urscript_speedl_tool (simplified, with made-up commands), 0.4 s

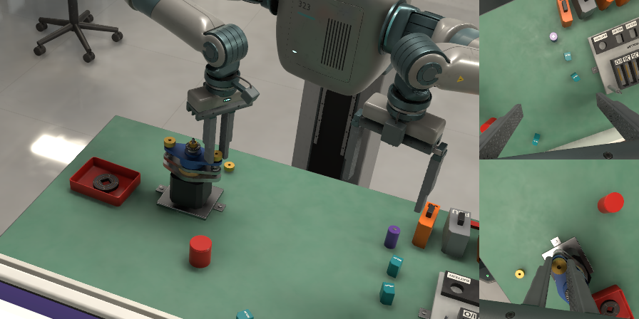R 21 904 1165, 0 100 0, -85 0 -53, 24. L 319 786 946, 0 100 0, 83 0 -56, 128. Camera 1051, 5 62 79, 100 -8 0

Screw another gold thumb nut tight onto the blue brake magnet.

right: speedl(in_tool([0.000, 0.002, 0.001, -0.01, 0.00, 2.13]), a=5)
right: rq_move(254)
left: speedl(in_tool([0.000, 0.000, 0.000, 0.00, 0.00, 0.00]), a=5)
left: rq_move(0)
